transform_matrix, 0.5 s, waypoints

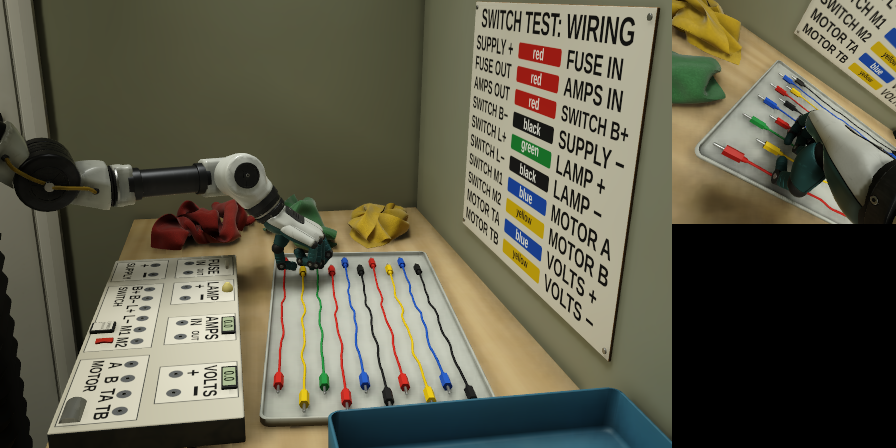R 676 -136 15, 2 9 -100, 96 -29 0, 9, tips 18 30 106, 18 65 107, 6 44 74, -10 40 66, -21 39 59. Base. Camera 319 -1281 503, 33 89 -31, 94 -35 0
matrix: 0.291 0.956 0.025 0.676 0.952 -0.292 0.085 -0.136 0.089 -0.001 -0.996 0.015; gripper: 0.009; thumb: 0.018 0.030 0.106; index: 0.018 0.065 0.107; middle: 0.006 0.044 0.074; ring: -0.010 0.040 0.066; little: -0.021 0.039 0.059
base: 0.000 0.000 0.000

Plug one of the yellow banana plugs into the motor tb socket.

matrix: 0.301 0.954 0.020 0.676 0.950 -0.301 0.084 -0.136 0.086 -0.006 -0.996 0.001; gripper: 0.010; thumb: 0.017 0.029 0.106; index: 0.018 0.065 0.108; middle: 0.006 0.043 0.074
